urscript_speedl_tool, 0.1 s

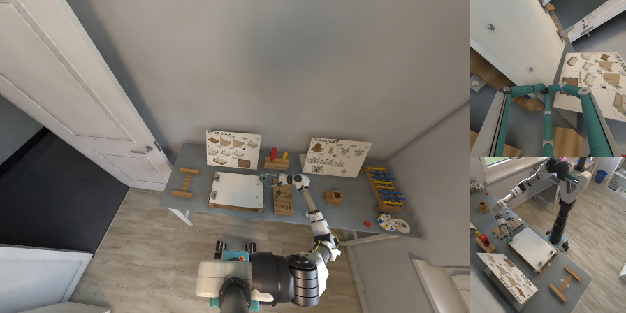R 192 1060 538, -81 49 32, 9 -43 90, 9, tips 0 -13 199, 6 3 197, -11 7 199. Base. Camera 1984, 0 82 57, 100 0 0

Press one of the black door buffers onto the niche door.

speedl(in_tool([-0.004, 0.001, -0.002, 0.00, 0.00, 0.00]), a=5)
rq_move(255)
set_thumb([0.000, 0.000, 0.000])
set_index([0.000, 0.000, 0.000])
set_middle([0.000, 0.000, 0.000])
set_base([0.000, 0.000, 0.00])
